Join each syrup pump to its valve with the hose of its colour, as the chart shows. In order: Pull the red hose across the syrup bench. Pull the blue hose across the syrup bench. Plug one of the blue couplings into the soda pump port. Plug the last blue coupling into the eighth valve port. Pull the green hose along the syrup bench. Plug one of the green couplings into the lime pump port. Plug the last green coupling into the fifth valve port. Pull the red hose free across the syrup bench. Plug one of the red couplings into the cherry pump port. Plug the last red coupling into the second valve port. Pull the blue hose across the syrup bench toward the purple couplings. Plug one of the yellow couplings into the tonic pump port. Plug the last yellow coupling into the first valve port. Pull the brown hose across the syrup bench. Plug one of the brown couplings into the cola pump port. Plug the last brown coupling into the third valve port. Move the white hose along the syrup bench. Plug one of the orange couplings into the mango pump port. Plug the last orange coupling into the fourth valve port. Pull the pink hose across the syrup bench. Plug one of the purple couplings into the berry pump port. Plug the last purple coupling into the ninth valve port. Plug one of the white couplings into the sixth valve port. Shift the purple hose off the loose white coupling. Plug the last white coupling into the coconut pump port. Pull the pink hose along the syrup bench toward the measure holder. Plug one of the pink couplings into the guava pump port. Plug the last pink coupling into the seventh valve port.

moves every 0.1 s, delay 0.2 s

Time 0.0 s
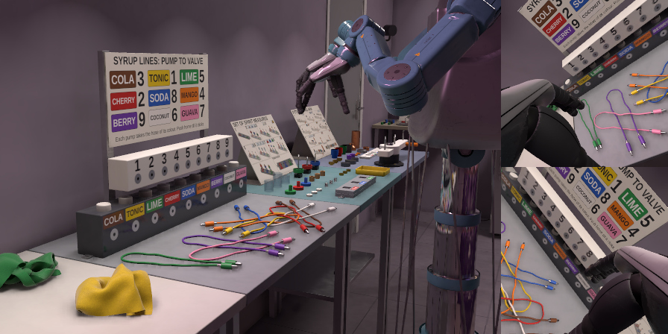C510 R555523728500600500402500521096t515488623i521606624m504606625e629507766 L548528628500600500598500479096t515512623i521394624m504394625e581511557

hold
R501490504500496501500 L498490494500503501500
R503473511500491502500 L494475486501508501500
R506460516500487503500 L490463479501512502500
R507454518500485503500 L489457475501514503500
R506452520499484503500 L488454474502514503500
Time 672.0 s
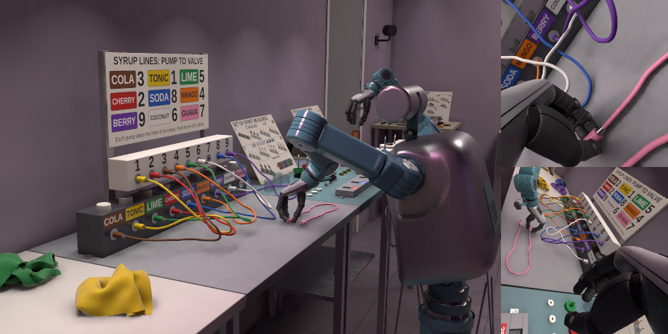C510 R606555817485598488413481455025t515527624i524567626m507567625e678566826 L533623706490599487588502452009t515466624i523442625m506442625e538543638

L503465509499512499500e512483486
L504463512499516499500e507493484
L503463514499518499500e503500484
L503463513499518498500
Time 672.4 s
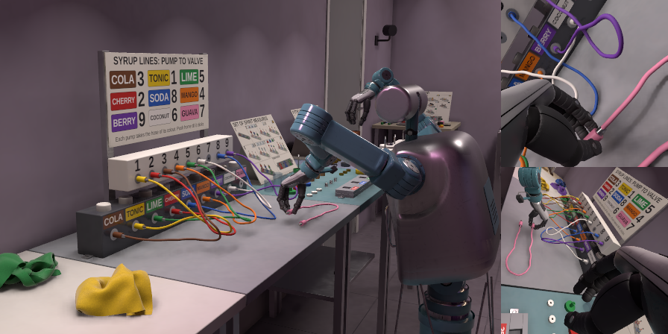C510 R606555817485598488413481455025t515527624i524567626m507567625e678566826 L534612709489599487581501441009t515466624i523442625m506442625e542538633

L503463513499518498500
L503463513499518499500
L503464514498518499500
L503464513498517499500
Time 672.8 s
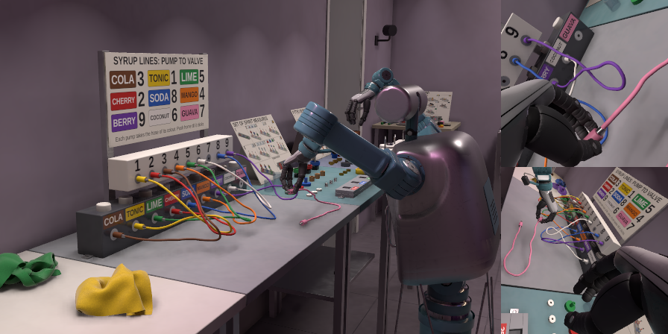C510 R606555817485598488413481455025t515527624i524567626m507567625e678566826 L535596714488599488562498422009t515466624i523442625m506442625e544537629

L504467512499516499500
L503472510499514500500e502495505
L501484506499509500500e502496504
L500494502
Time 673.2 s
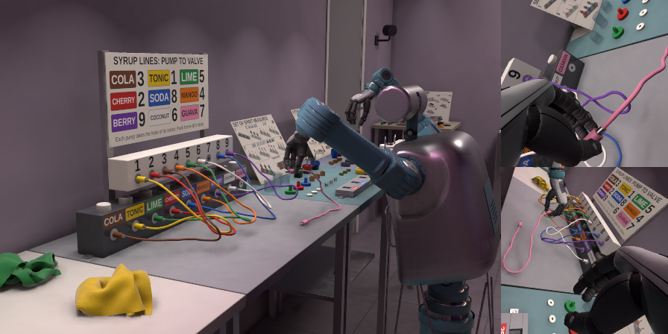C510 R606555817485598488413481455025t515527624i524567626m507567625e678566826 L537582720487598489542495409009t515466624i523442625m506442625e545535631

L500500500
hold
hold
B504495500
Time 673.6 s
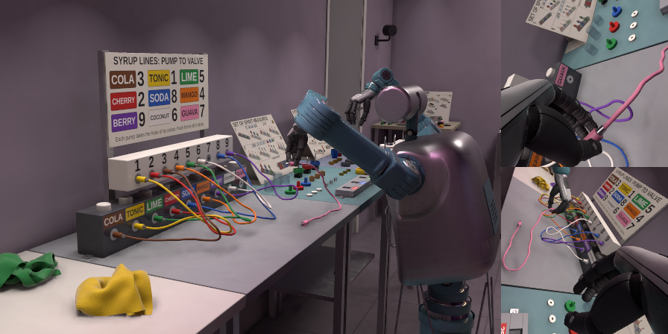C510 R606555817485598488413481455025t515527624i524567626m507567625e678566826 L537579721486598489537495407009t515466624i523442625m506442625e545534631

B511486500
B519474500
B525464500
B530457500
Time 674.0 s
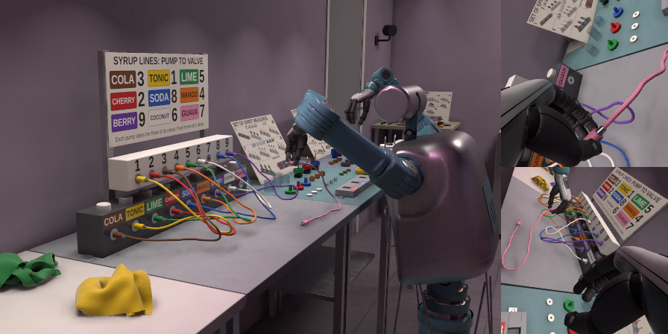C510 R605555822485598489413481455025t515527624i524567626m507567625e677566833 L536579725486598489537495407009t515466624i523442625m506442625e544534638

B533453500
B534452500
B532455500
B528461499
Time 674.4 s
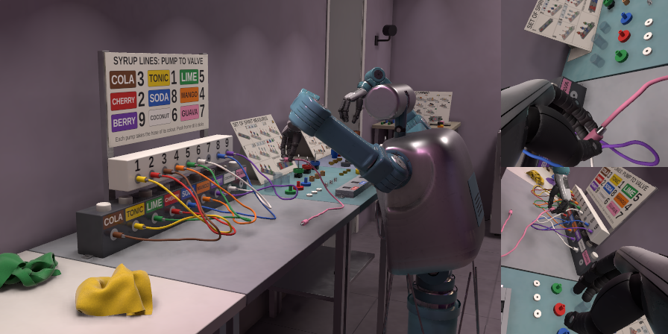C510 R601555846485598488413481455025t515527624i524567626m507567625e673566858 L532579749486598489537495407009t515466624i523442625m506442625e540534663

B522470499
B514480500
hold
hold
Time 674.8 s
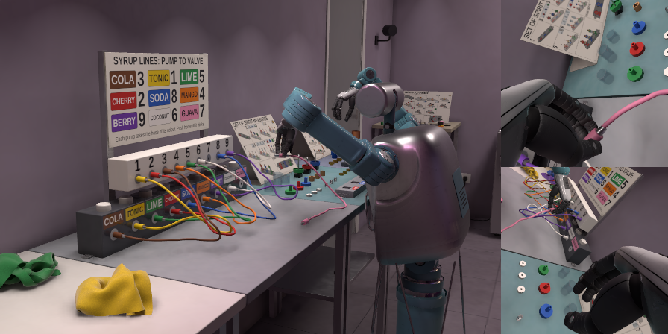C510 R598556866485598488413481455025t515527624i524567626m507567625e670566875 L529579770486598489537494407009t515466624i523442625m506442625e538534680

hold
hold
hold
hold
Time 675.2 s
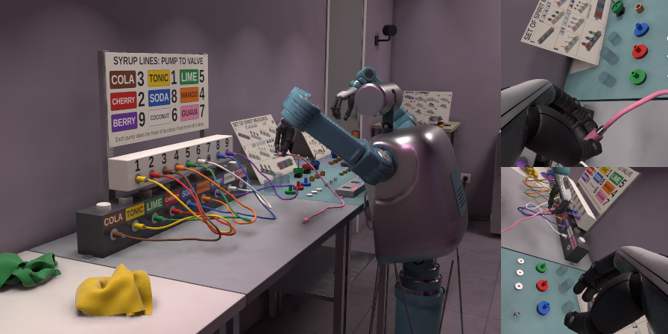C510 R598555866485598488413481455025t515527624i524567626m507567625e671566875 L529579769486598489537495407009t515466624i523442625m506442625e538534680

hold
L496504504500505500500
L492507509499511500500
L488510512498515499500
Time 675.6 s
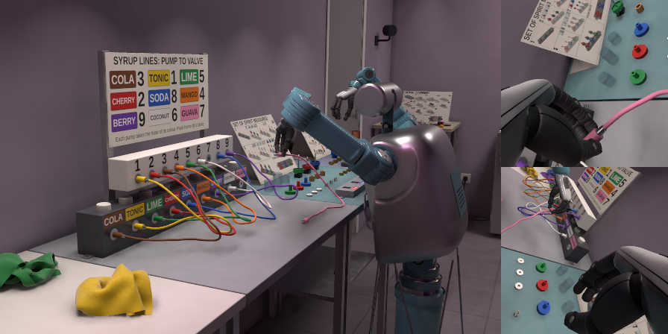C510 R598555866485598488413481455025t515527624i524567626m507567625e671566875 L529579770486598489536495407009t515466624i523442625m506442625e537535680

L487511514498517499500
L487511514499517500500
L488511514499517500500
L487512514499517500500
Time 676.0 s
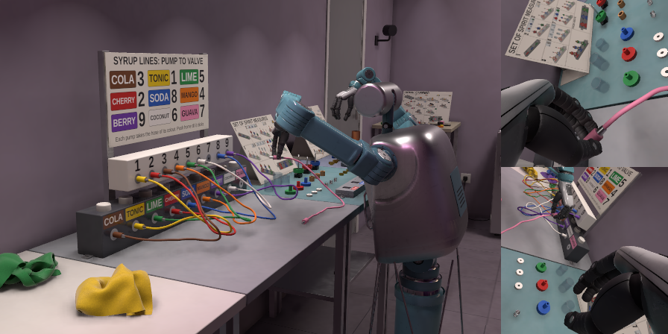C510 R598555866485598488413481455025t515527624i524567626m507567625e671566875 L524583775484598490514492401009t515466624i523442625m506442625e532541685

L486513514499517500500e492513516
L486515515498517501500
L485517515498517501500
L484521515498517501500
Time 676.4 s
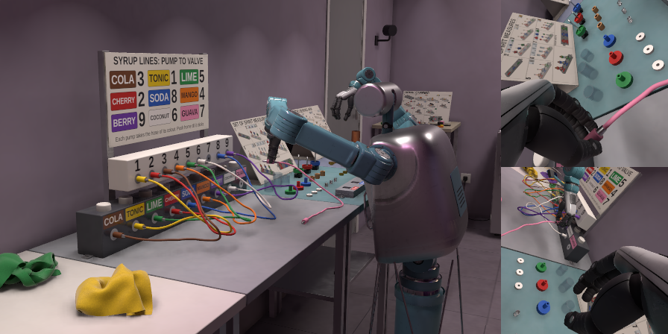C510 R598555866485598488413481455025t515527624i524567626m507567625e670566875 L518589781482598492489490401009t515466624i523442625m506442625e528547692

L483524515499515501500
L484525514499512501500
L485525512499510501500
L486524511500508501500
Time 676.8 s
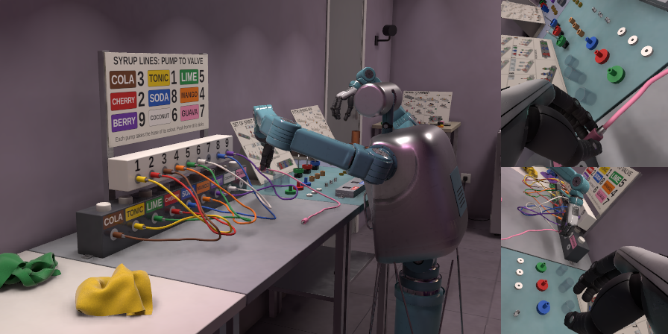C510 R598555866485598488413481455025t515527624i524567626m507567625e670566875 L511598788479598494466487407009t515466624i523442625m506442625e525556701

L488522510500507500500
L493514506e500506510
hold
L500499500500500501500
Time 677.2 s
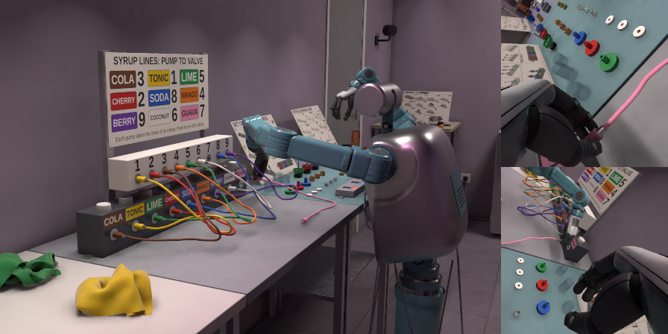C510 R598555866485598488413481455025t515527624i524567626m507567625e671566875 L506608792479598496456487411009t515466624i523442625m506442625e525562707

hold
L499500500
hold
L494505498
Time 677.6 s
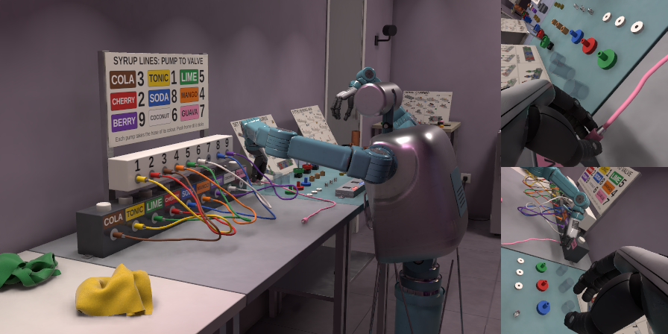C510 R598555866485598488413481455025t515527624i524567626m507567625e671566875 L505608793478597496456486411009t515466624i523442625m506442625e525562707

L488511496500499501500
L486511498
L488506501
L492501503
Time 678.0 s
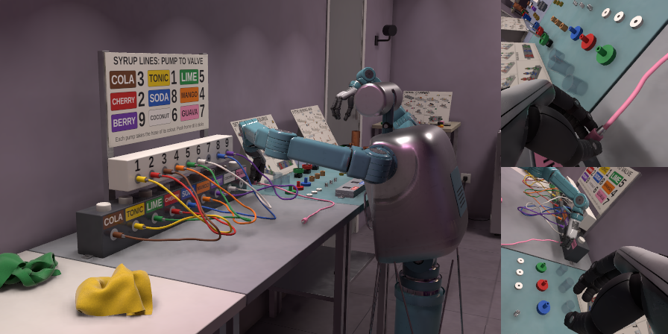C510 R598555866485598488413481455025t515527624i524567626m507567625e671566875 L502611792477597496456486411009t515466624i523442625m506442625e524564708

L495500503
L496500502
L496500502
L497500501
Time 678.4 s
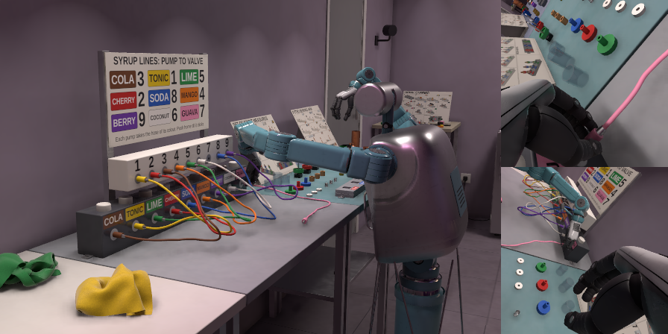C510 R598555866485598488413481455025t515527624i524567626m507567625e671566875 L499612793477597496456486411009t515466624i523442625m506442625e524565710

hold
hold
L498499500502500503500
L497498501503500506500
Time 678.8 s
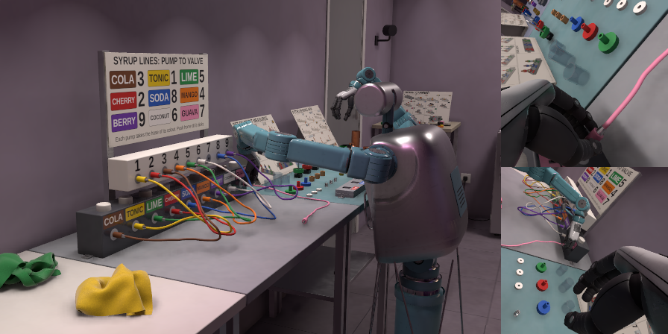C510 R598555866485598488413481455025t515527624i524567626m507567625e671566875 L498612793477597496456486411009t516466624i523442626m507442625e525565711

L496497501503499506500
L494498501503499505500t502472488
L493499501
L492500501501500502500
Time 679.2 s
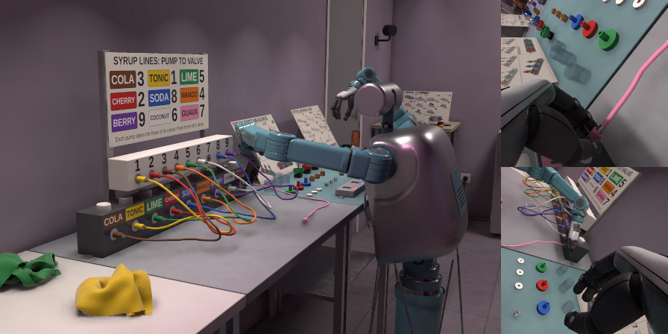C510 R599555866485598488413481455025t515527624i524567626m507567625e671566875 L498611793471596499457486411009t517465624i523441626m507442625e524564708

L492499501
L491500501
L492500501t500473488
hold
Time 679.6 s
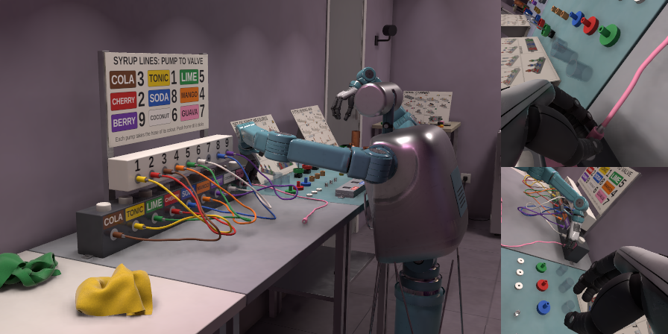C510 R599555866485598488413481455025t515527624i524567626m507567625e671566875 L496611794470595500457486411009t517465624i524441626m507442625e524565709

hold
L495500500t498479492i498512496m499510495
L497500500t499493498i500504499m500504499
L499500499t500501500i500499500m500499500
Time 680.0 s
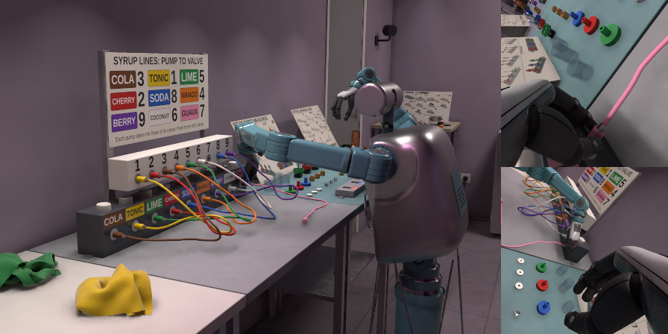C510 R599555866485598488413481455025t515527624i524567626m507567625e671566875 L496611794470595500457486411009t518465624i524441626m507442625e524565709

L500500499t500501500m500499500
L502501498500501500500t500501500i499498500m500498500
L503501498t500502500i499498500m500498500
L504502497499502500500t500503500i500497500m500497500
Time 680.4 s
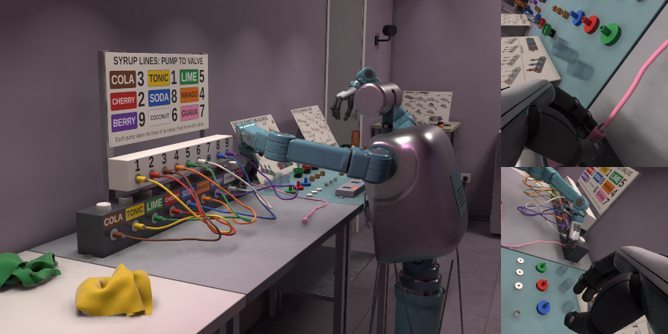C510 R598555866485598488413481455025t515527624i524567626m507567625e671566875 L496611794469595500457486411013t518468625i524439626m507440625e524565708

L503502497
L502501498t499501500
hold
Lt498500500m500499500
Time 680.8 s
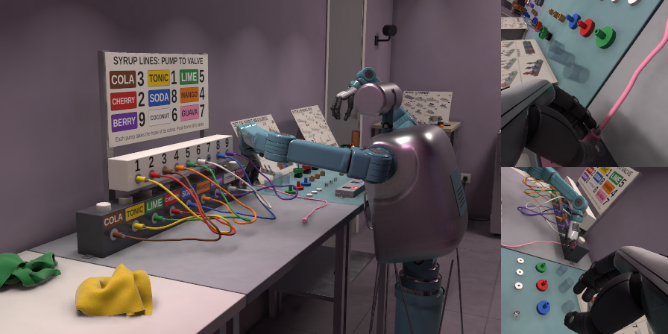C510 R598555866485598488413481455025t515527624i524567626m507567625e671566875 L498612793469595500456486412019t517470625i524436626m507437625e524565706

hold
Lt498496500i500505499m500503500
Lt499494500i500507499m499505500
Lt500494500m500505500
Lt500498500i500501500m500501500
